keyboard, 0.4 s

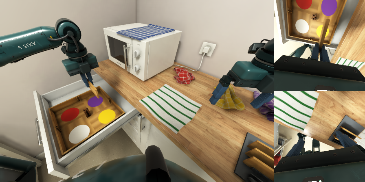R 300 232 208, 1 100 0, 99 -1 -13, 110. L -215 281 362, -1 100 1, 75 0 66, 7. Base. Head 8 42. Camera 581, 0 67 74, 100 0 0

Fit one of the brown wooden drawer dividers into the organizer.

L> a1 f1 x7 B 0 0 0.8
